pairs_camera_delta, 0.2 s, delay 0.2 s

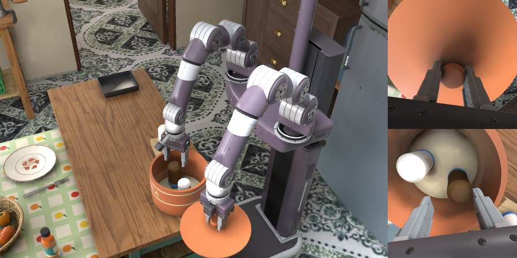R -67 114 1565, -1 75 66, -89 -30 33, 63. L 68 288 1300, -1 75 67, 75 44 -49, 35. Base. Camera 1290, 1 -75 -66

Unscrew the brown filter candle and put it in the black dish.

R: position x=-10 y=+38 z=+53 rotation rx=+0.0 ry=+1.5 rz=+1.3 | L: position x=-1 y=-2 z=-1 grip=-35
